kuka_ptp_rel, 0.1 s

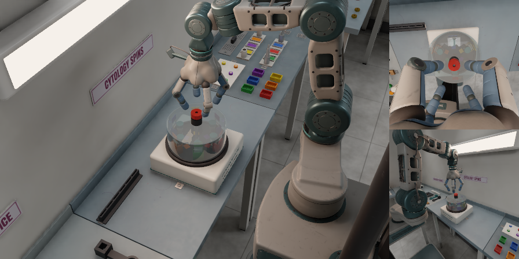R joints 77 -86 6 104 0 70 148, 438 -109 256, 1 0 -100, -75 -66 0, 70, tips 0 -45 157, 44 0 158, 0 44 157, -44 0 157. Torso joints 592. Base. Camera 25 736 1055, 33 -64 -69, -89 -45 -1

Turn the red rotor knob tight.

PTP_REL {A1 1.07, A2 -1.88, A3 -4.10, A4 2.04, A5 0.24, A6 2.18, A7 -6.38}
GRIP(70.1)
